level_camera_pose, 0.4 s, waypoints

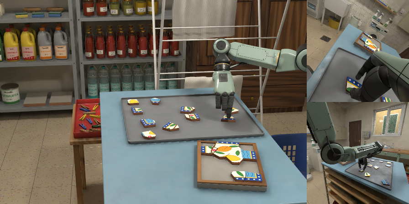R 306 717 1588, 9 100 -1, -12 0 -99, 14, tips 20 33 149, 20 80 150, 8 52 89, -14 48 80. Base. Camera 758, 0 39 92, 100 -1 0
R576679647509600499488500401014t500500500i500500500m500500500r500500500 B500500500

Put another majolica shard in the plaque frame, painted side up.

R576682647509600499488500401007t500505500i501494500m500500499
